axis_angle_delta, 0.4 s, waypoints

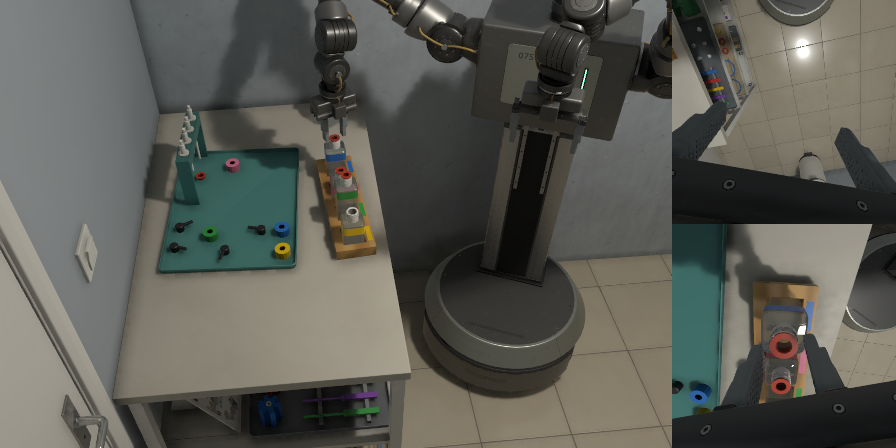R 265 -508 151, 0 -1 -100, -72 69 0, 39. L 457 23 399, 0 0 -100, 0 100 0, 110. Base. Camera 1636 48 1289, -65 -27 -71, -35 94 -4

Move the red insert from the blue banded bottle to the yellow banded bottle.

right position: 0.0 0.0 -0.4; rotation: -0.63 -0.70 -0.34 0.1
left position: -0.1 -0.1 0.0
base: 0.0 0.0 0.0
